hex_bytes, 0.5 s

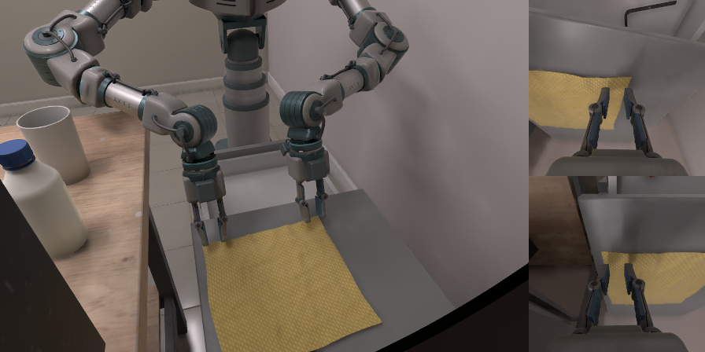R -116 499 463, 8 95 -30, 96 1 29, 24. L 87 501 524, 11 95 -27, 93 0 38, 24. Camera 1139, -2 61 79, 100 3 0

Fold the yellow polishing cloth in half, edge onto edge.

8398038F4800800800BEA8347FA8F77F88087F0BFA
